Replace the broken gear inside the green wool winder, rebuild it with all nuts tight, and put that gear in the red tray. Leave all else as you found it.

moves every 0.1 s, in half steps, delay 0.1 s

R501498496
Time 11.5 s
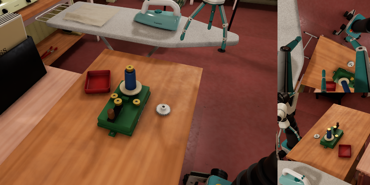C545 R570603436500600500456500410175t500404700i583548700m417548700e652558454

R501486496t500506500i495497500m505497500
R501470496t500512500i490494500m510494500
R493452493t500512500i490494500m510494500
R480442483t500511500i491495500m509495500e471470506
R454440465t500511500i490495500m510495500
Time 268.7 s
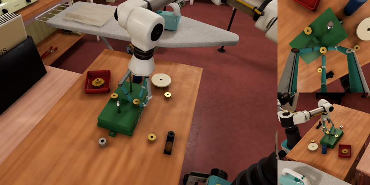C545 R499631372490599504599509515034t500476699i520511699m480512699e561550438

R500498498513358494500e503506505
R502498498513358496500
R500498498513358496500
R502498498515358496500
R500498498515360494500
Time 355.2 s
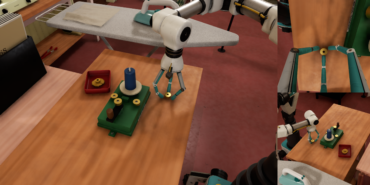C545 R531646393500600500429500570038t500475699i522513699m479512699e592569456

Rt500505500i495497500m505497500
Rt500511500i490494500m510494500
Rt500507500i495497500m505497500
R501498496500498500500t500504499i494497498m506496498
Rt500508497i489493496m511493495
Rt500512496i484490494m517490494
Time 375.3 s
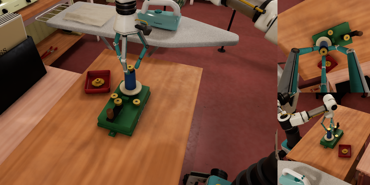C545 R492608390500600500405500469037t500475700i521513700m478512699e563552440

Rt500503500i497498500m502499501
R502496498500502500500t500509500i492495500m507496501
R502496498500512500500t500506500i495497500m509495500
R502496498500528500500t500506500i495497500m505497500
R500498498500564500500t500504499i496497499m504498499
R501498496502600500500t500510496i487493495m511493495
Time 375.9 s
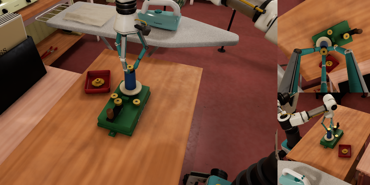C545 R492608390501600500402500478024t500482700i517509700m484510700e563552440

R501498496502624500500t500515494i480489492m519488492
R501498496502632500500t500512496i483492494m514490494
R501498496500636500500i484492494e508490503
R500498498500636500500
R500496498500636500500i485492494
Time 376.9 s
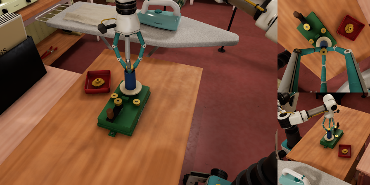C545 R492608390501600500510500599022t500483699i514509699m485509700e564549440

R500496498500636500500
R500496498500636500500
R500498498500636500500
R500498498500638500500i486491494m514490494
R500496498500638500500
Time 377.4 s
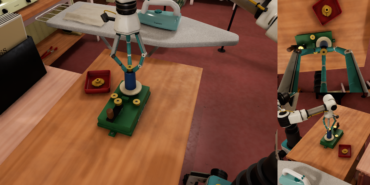C545 R492608390500600499589500546022t500483699i514509699m484509700e565546440

R500496498500638500500e504484499
R501496496502636500500t500512496i485490494m516489494
R501496496502636500500t500514495i483488493m518488492
R500498498500636500500t500515495i481487492m520487492
R500496498500636500500t500511497i486491495m514490495
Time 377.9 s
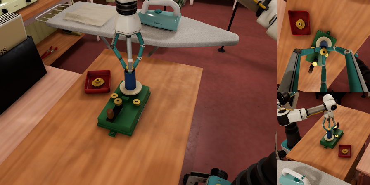C545 R492608390500600500587500451021t500484699i515509699m485509699e566543439

R502496498500636500500i485491494m514491495e504486499
R502496498500636498500t500511496i483490493m515490494
R500498498500636500500i485491494m514491494
R500498498500638500500e505480497
R501496496500638500500t500511497
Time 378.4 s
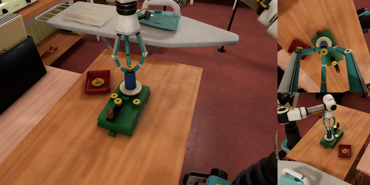C545 R492608390500600500506500400022t500484699i516509699m485508699e566540439

R503496496500634500500
R503496496500618500500
R503496496500594500500
R501496496500560500500
R501496496
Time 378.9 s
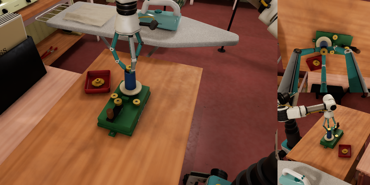C545 R492608390500600500429500430022t500483699i516508699m485508699e567536438

R501496496500510500500
hold
hold
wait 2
Ri484492494m513491495
hold
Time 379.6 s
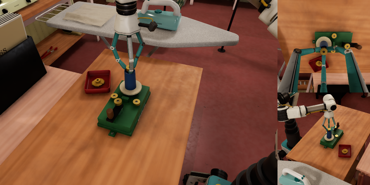C545 R492608390500600500423500436022t500483699i516508699m485508699e567536438

hold
Rt500506498i492496497m507496498
R501494496500496500500t500501500i500499500m501500500
R501494496500484500500t500499500i501500500m499501500
R501496496500464500500t500499500i502501500m499501500
R503496496500432500500t500498500i502501500m498501500
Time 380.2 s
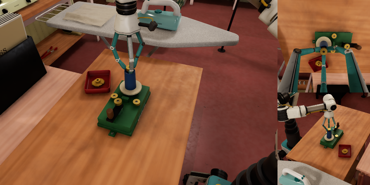C545 R492608390500600500425500434025t500481700i517509700m484509700e567536438

R503498496500402500500t500498500i502502500
R502498498500382500500t500495500i504503500m496503500
R500498498500374500500m496502500e499518506
R500498498500372500500m497502500
R500498498502372502500
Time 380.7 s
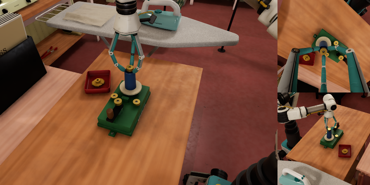C545 R492608390500600499483499402035t500476700i521512700m480512700e566539439

R501498496500372502500
R503498496500372500500
R502498498500372500500e499514504
R500498498502372500500
R500496498500372502500
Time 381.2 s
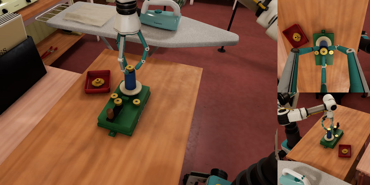C545 R492608390500600499569499427037t500475700i522512700m479512700e565542439

R503498496500370500500
R500500498500370500500
R500498498500372500500
R503498496500372500500
R501496496500372502500e500508502
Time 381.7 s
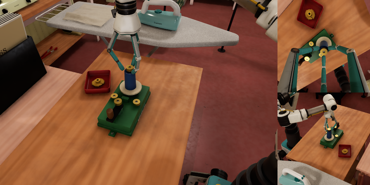C545 R492608390500600500599500513037t500475700i522512700m479512700e565545440

R503498496500372502500
R503498496500374502500
R503498496500394500500
R500498498500418500500
R500498498500452500500
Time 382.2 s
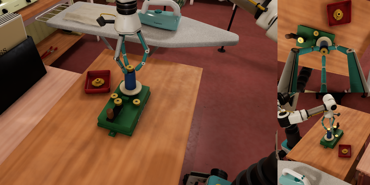C545 R492608390500600499551501586037t500475700i522512700m479512700e564547440

R500496498500476500500
hold
hold
R501498496
hold
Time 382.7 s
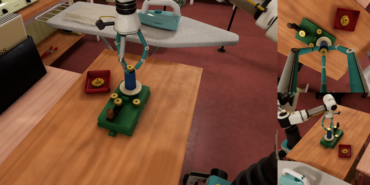C545 R492608390500600499531501595037t500475700i522512700m479512700e564548440

hold
hold
R502500498
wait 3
R501498496
hold
hold
Rt500506500i495497500m505497500
R500498498502502500500t500511500i490495500m509495500
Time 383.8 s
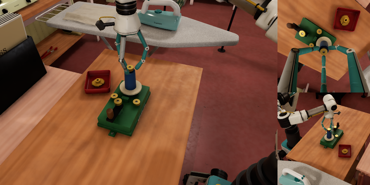C545 R492608390500600499531500595037t500475700i522512700m479512700e564548440

R500498498502512500500t500509497i488494496m512493496
R500498498500528500500t500501500i499500500m501499500
R500498498500560500500t500512496i487493495m514492495
R500496498500590500500t500525491i471484487m530482487
R503496496500610500500t500537484i456476476m544473475
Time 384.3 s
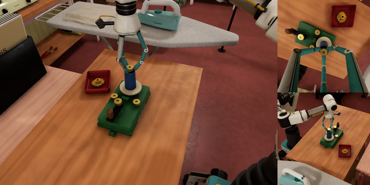C545 R492608390500600499551500586022t500483699i515507699m485509699e564548440

R503496496500616500500t500536484i456477475m544473474e506486501
R502496498500620500500t500534485i455479476m543471474
R502496498502620500500i454481475m540469474
R502496498502620500500i452484475m538468475
R502496498500620500500
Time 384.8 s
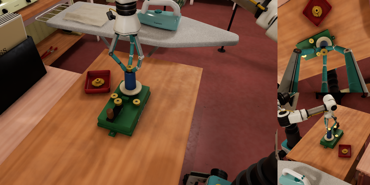C545 R492608390500600500598500519019t500485698i516504698m488512699e565546440

R502496498500620500500i452484475m539467474
R503496496500620500500
R501496496500620500500e501484496
R501496496500618500500i453484475m540468474
R501496496500598500500
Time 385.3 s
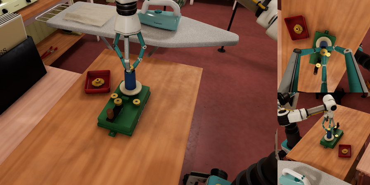C545 R492608390500600499577500437019t500485698i515505698m487510699e566543440

R501496496500574500500i452485475m539467474
R501496496500556500500
R501496496502550500500
R499496496502548500500
R499496494502548500500
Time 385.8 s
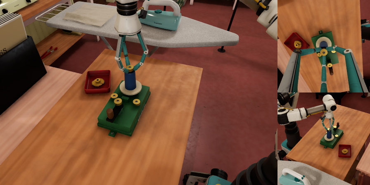C545 R492608390500600500536500407019t500485698i514507698m485509699e566541439

R499496496500548500500
R499496496500548500500
R499496496500548500500i452485475m540467474
R499496496500546500500
R499496496500538500500
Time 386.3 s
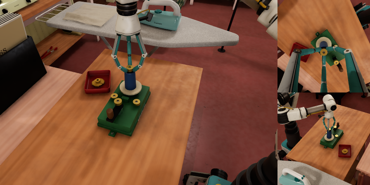C545 R492608390500600500502500400019t500485698i514507698m486509699e566540439

R499496496500528500500
R499496496500520500500
R501498496500500500500
Rt500533486i451487475m540466474
hold
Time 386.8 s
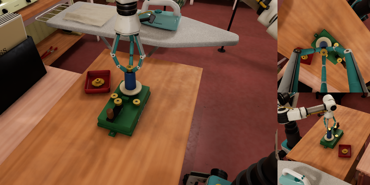C545 R492608390500600499487500401019t500485698i514507698m485509699e566540439

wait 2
Rt500532487i454484476m541470475
Rt500516495i477493492m520483491
R501496496t500499500i500500501m500500501
R500492498500498500500i500501500m499500500
R500488498t500499500i501501500m498500500
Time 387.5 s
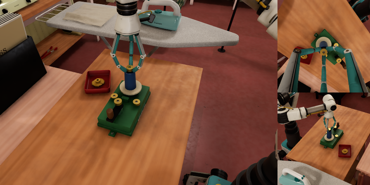C545 R492608390500600499489499401023t500482699i515507699m484510700e566540439

R500478498t500499499i501502499m498500499
R503466496502502500500t500498499i501502499m498501499
R507450495t500490501i508506500m493504500
R515436494t500484501i513509500m488507500
R534426491500500500500t500481501i516510500m485509500
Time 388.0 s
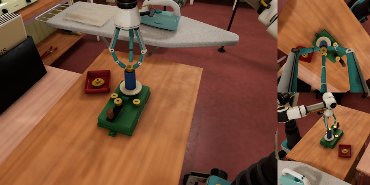C545 R492602390500600500489500401036t500475699i521511699m479512699e567538438

R550424487i512507500m488507500
R563430485t500493500
R563442485
R552458487
R538474489
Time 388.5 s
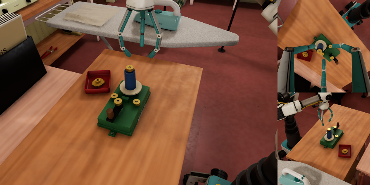C545 R503588388500600500489500401069t500459699i535520699m465520699e573532440

R523486493
hold
R503496496
hold
hold
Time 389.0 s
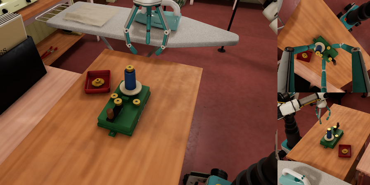C545 R507586387500600500489500401069t500459699i535520699m465520699e576530441

hold
hold
hold
hold
hold
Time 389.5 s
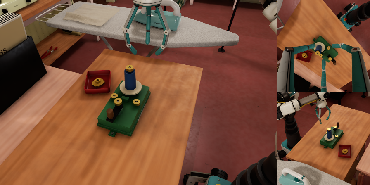C545 R507586387500600500489500401069t500459699i535520699m465520699e575530441

hold
hold
hold
hold
hold
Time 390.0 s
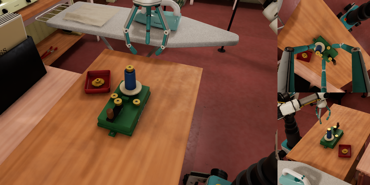C545 R507586387500600500489500401069t500459699i535520699m465520699e575530441

done
